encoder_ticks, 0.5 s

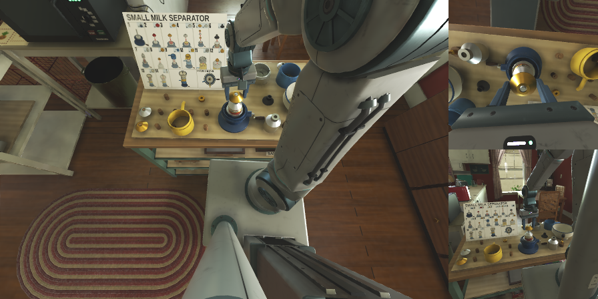R joints -43 7 -23 127 3 47 6, 395 130 182, 0 -1 -100, -21 98 -1, 56. Torso joints 453. Base. Head 3 69. Camera -20 153 678, 36 2 -93, 5 -100 0
1562,2125,1790,3491,2085,2587,2113,56,453,0,0,2048,2082,2831

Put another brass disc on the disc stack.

1541,2185,1759,3523,2134,2505,2071,69,453,0,0,2048,2082,2831
